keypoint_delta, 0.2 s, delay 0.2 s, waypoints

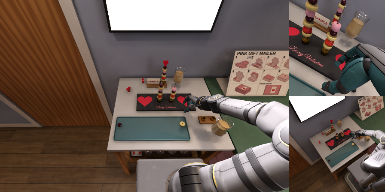R 228 596 427, -33 94 1, 4 0 100, 26, tips 12 13 105, 12 66 105, 6 36 62. Base. Head -1 50. Camera 697, 0 76 65, 100 0 0

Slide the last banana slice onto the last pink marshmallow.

R501543442510504494509504503t500500500i500500500m500501499 B500499499 E499500
